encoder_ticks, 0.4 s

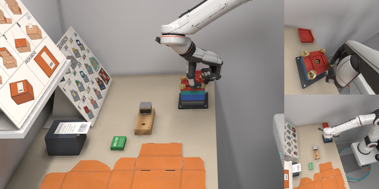R joints 11 12 112 -61 101 109, 431 -203 883, -2 -3 -100, -77 -64 4, 6, tips 24 46 154, 26 85 156, 9 62 97, -14 58 86, -30 57 78. Torso joints 405. Base. Camera 423 1433 1677, 13 -89 -44, -99 -11 -9
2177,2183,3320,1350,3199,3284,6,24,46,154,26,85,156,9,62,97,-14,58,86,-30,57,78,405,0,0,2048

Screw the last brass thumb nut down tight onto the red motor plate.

2304,2331,3118,1484,3468,3503,0,25,55,151,27,78,153,9,63,93,-15,59,83,-30,58,74,405,0,0,2048
